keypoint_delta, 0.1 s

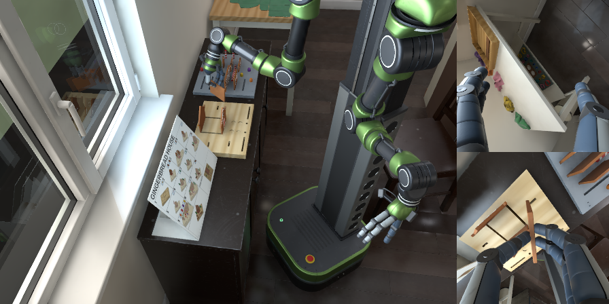R -118 1147 1401, 7 99 8, 69 -10 71, 2, tips 0 -10 144, 12 8 146, -12 8 147. L 388 1062 549, -55 73 -41, 69 67 28, 126, tips 0 75 145, 12 -74 147, -12 -74 147. Base. Camera 2161, -4 76 65, 100 5 0

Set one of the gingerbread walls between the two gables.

R478504467503501501492502498t500513494i500489495m500488495 L500500500 B500500500
